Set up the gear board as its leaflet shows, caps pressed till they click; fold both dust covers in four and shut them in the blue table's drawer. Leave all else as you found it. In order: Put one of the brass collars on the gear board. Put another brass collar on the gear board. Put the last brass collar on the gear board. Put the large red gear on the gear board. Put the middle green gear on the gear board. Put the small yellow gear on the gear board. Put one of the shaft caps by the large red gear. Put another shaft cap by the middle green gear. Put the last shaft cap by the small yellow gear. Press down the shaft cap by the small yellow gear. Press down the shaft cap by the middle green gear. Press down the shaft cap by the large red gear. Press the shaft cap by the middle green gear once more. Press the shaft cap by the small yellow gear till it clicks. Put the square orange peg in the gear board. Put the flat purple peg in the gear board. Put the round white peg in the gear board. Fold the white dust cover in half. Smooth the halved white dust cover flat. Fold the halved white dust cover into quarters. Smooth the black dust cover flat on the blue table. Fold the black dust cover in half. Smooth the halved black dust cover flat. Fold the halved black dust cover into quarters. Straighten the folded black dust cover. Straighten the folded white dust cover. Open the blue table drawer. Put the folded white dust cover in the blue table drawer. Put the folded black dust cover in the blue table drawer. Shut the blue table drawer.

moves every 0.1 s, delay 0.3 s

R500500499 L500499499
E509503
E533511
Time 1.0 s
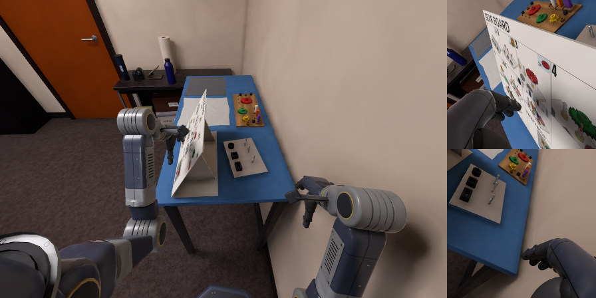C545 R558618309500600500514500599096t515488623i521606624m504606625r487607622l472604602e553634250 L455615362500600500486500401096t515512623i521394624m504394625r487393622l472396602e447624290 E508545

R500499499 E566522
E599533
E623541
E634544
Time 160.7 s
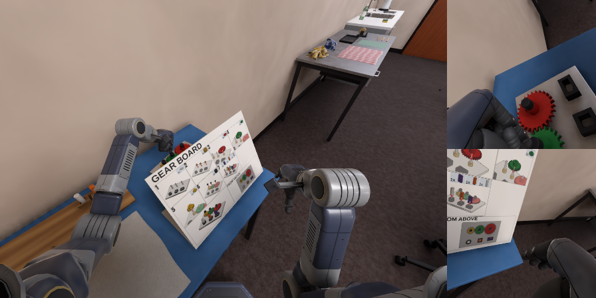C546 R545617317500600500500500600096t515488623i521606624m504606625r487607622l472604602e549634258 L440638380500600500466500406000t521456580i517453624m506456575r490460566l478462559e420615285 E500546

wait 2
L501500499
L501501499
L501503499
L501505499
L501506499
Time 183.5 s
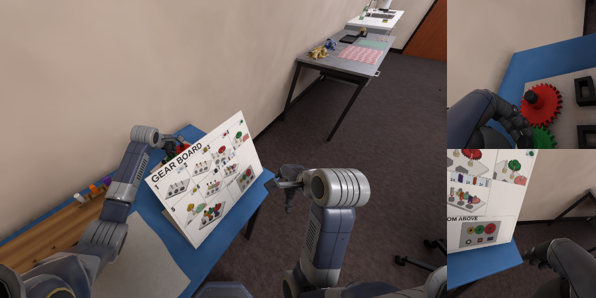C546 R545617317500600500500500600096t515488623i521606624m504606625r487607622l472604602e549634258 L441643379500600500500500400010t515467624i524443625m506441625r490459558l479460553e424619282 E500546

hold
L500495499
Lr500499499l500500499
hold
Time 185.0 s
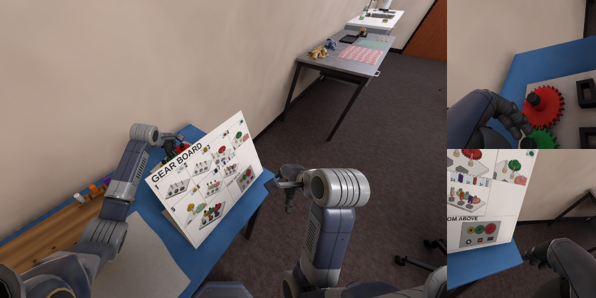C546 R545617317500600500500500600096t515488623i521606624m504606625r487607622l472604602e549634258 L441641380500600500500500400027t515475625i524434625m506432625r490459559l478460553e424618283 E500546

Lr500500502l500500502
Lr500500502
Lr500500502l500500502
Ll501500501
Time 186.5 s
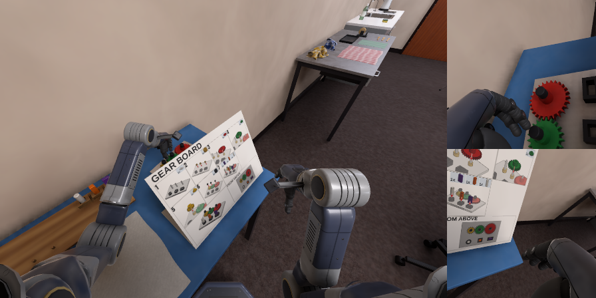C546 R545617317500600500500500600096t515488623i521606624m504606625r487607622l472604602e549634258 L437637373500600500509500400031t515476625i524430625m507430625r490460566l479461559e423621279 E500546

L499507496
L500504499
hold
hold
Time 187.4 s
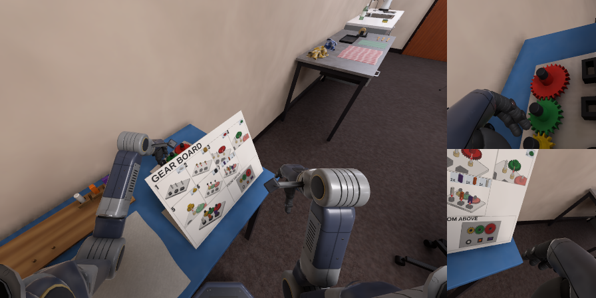C546 R545617317500600500500500600096t515488623i521606624m504606625r487607622l472604602e549634258 L434641368500600500509500400031t515476625i524430625m507430625r490460566l479461559e424624273 E500546

hold
hold
Lt500494500i500505500m500504500
Lt500493500m500505500
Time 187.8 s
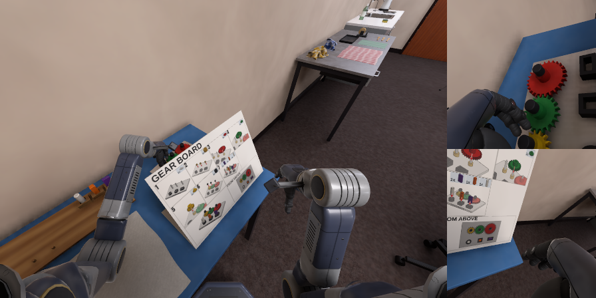C546 R545617317500600500500500600096t515488623i521606624m504606625r487607622l472604602e549634258 L434643368500600500509500400031t515476625i524430625m507430625r490460566l479461559e424625273 E500546

Lt500493500i500506500m500505500
Lt500494500i500506500m500505500
Lt500494500i500506500m500505500
Lt500496500i500506500m500505500
Lt500499499m500501500
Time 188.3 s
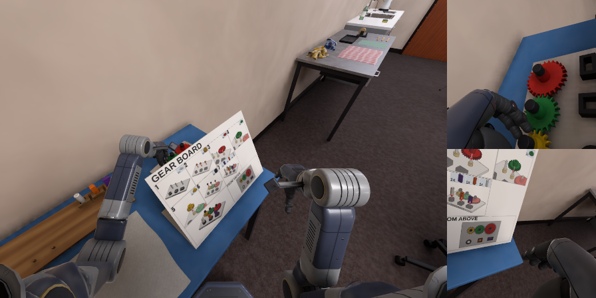C546 R545617317500600500500500600096t515488623i521606624m504606625r487607622l472604602e549634258 L434643368500600500509500400018t515469625i524436626m507436625r490460566l479461559e424625273 E500546

Lt501492497i499503498m499503498
Lt502486495i498504498m499505497r500500497l500500498
Lt502484495i498504498m500506497
Lt501488497i499504499m500505498r500500497l501500497
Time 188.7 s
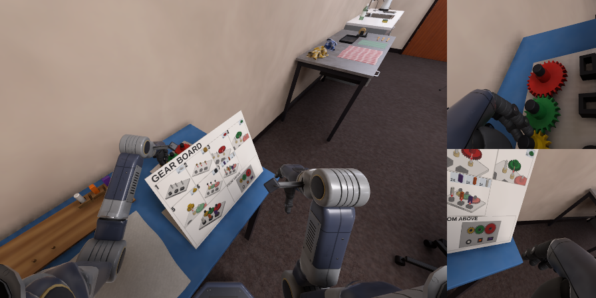C546 R545617317500600500500500600096t515488623i521606624m504606625r487607622l472604602e549634258 L434643368500600500509500400013t515468625i525441626m507439626r490460566l479461559e424625273 E500546

Lt500489497r500500497
Lr500500497l501499498
Lr500500497l500500498
hold
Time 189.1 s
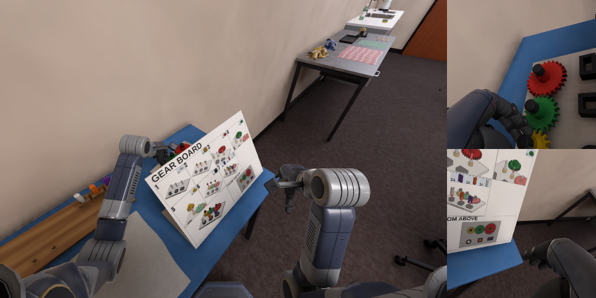C546 R545617317500600500500500600096t515488623i521606624m504606625r487607622l472604602e549634258 L434643368500600500509500400011t515466625i524441625m506439625r490460563l479461556e424625273 E500546

Lr500499497l500500498
L500498500
L500497500
L500496500t500488496i499505498r500499498l500499499
L500496500t500486496m500506498
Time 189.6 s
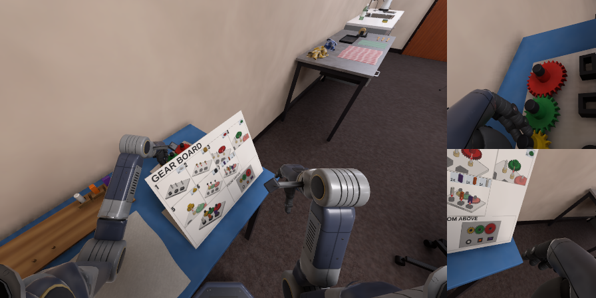C546 R545617317500600500500500600096t515488623i521606624m504606625r487607622l472604602e549634258 L434643368500600500509500400011t515466625i524441625m506439625r490459558l479460553e424625273 E500546

Lt500485495i499506498r499499499l500499499
Lt500484495m500507497r499499499l500499499
L500498499
Lr500499499
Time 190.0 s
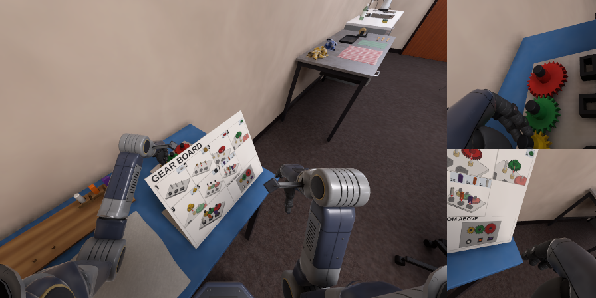C546 R545617317500600500500500600096t515488623i521606624m504606625r487607622l472604602e549634258 L434642368500600500509500400011t515466625i524441625m506439625r490458557l478459552e424624273 E500546

hold
L500498500
L500496500
L500494500
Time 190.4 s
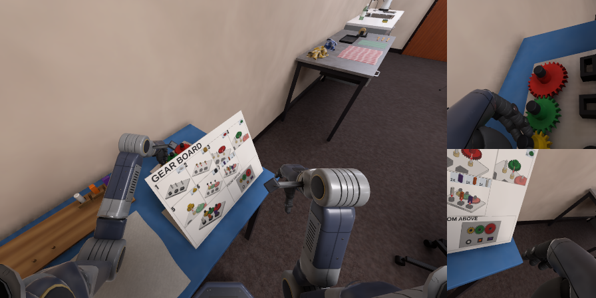C546 R545617317500600500500500600096t515488623i521606624m504606625r487607622l472604602e549634258 L434642368500600500509500400011t515466625i524441625m507439625r490457556l478458551e424624273 E500546

L500493499
L501495498500500499500t500487496i499504499m499507497
L501496499t500490497i499503499m499506498
L501497499
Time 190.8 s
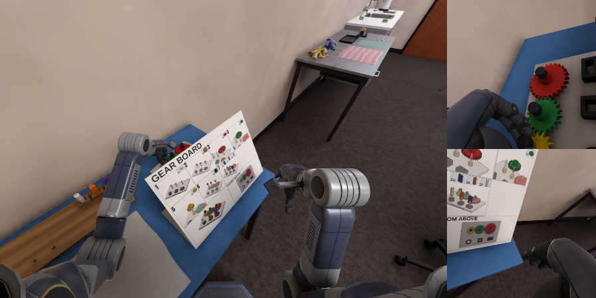C546 R545617317500600500500500600096t515488623i521606624m504606625r487607622l472604602e549634258 L434640368500600500509500400010t514465624i524442625m507438625r490457556l478458551e424624274 E500546

hold
hold
hold
hold
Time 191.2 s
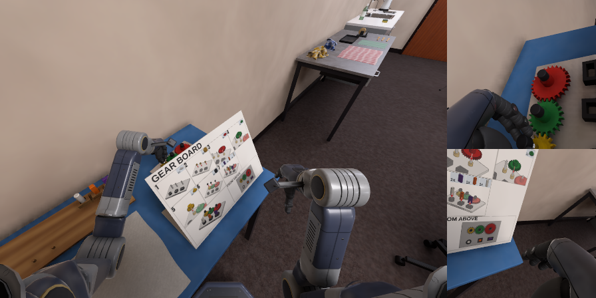C546 R545617317500600500500500600096t515488623i521606624m504606625r487607622l472604602e549634258 L434639368500600500509500400011t514465624i524441625m506438626r490457556l478458551e424624274 E500546

L500500499
L500501498
L501502498
L501502498500501501500
L501504498
L500504498
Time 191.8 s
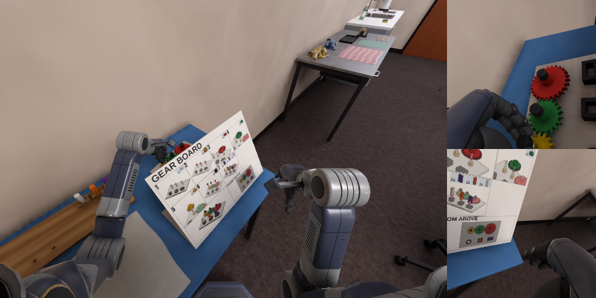C546 R545617317500600500500500600096t515488623i521606624m504606625r487607622l472604602e549634258 L435639368500600500509500400011t514465624i524441625m506438626r490457556l478458551e424624274 E500546

L500504499
L500504499
L501504499
L500504499
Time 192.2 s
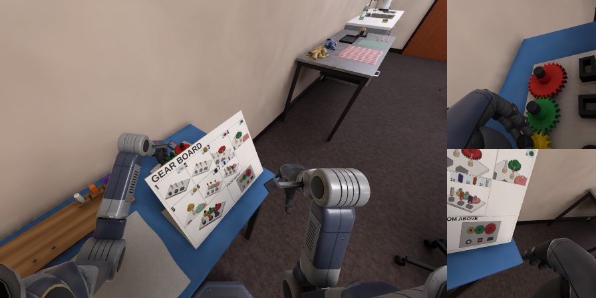C546 R545617317500600500500500600096t515488623i521606624m504606625r487607622l472604602e549634258 L435641368500600500508500400011t514465624i524441625m506438626r490457556l478458551e424624273 E500546

L500504499
L500504499
L500504499t500489497i499505499m500507497
L500504499t500487496i499505498m500508496
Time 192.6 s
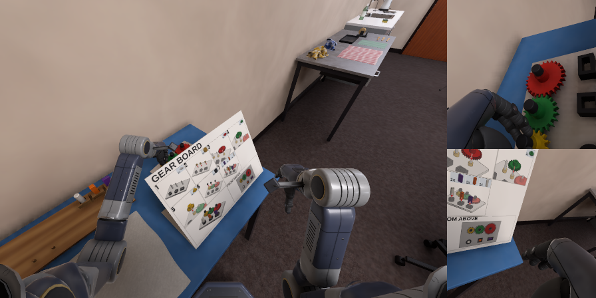C546 R545617317500600500500500600096t515488623i521606624m504606625r487607622l472604602e549634258 L435643368500600500508500400011t514465624i524441625m506438626r490457556l478458551e424625272 E500546

Lt500486495i499506498
Lt500485495m500508497
hold
hold
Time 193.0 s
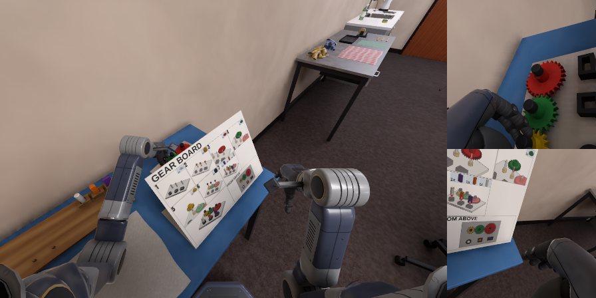C546 R545617317500600500500500600096t515488623i521606624m504606625r487607622l472604602e549634258 L435643368499600500508500400010t514466624i523442625m506439625r490457556l478458551e424625272 E500546

L500501498
L500499498
L500498499
L500497499
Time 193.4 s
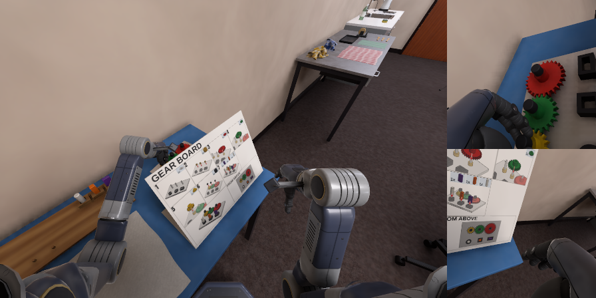C546 R545617317500600500500500600096t515488623i521606624m504606625r487607622l472604602e549634258 L435643368499600500508500400010t514465624i524442625m506439625r490457556l478458551e424625272 E500546

L500496499t500490497i500503499m500507497
L500495499
hold
hold
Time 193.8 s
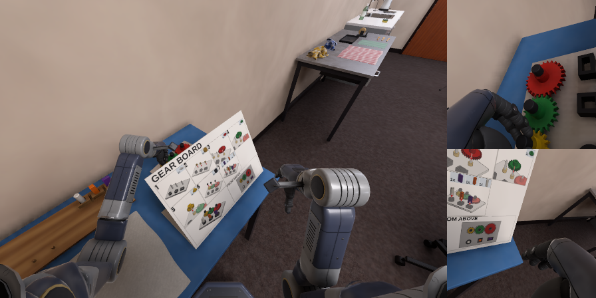C546 R545617317500600500500500600096t515488623i521606624m504606625r487607622l472604602e549634258 L435642368500600500508500400010t514466624i524442625m506438625r490457556l478458551e424625273 E500546

hold
L500498499
L500497499
L500495499
L501494499
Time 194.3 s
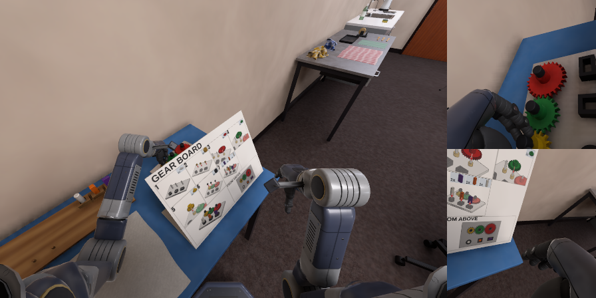C546 R545617317500600500500500600096t515488623i521606624m504606625r487607622l472604602e549634258 L435642368500600500508500400010t514466624i524442625m506438625r490457556l478458551e424625273 E500546

L501495499
hold
Lt501489497i499503499
L500499499
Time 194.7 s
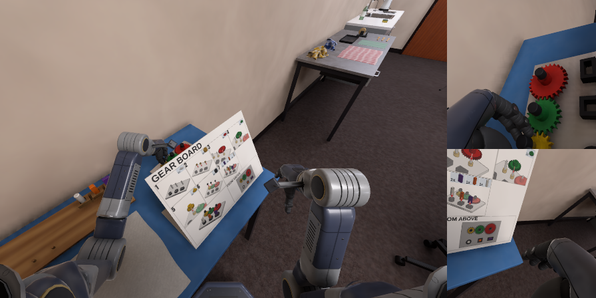C546 R545617317500600500500500600096t515488623i521606624m504606625r487607622l472604602e549634258 L435640368500600500508500400010t514466624i524442625m506438625r490457556l478458551e424624274 E500546

Lt502489497
hold
hold
L501500499t500490497
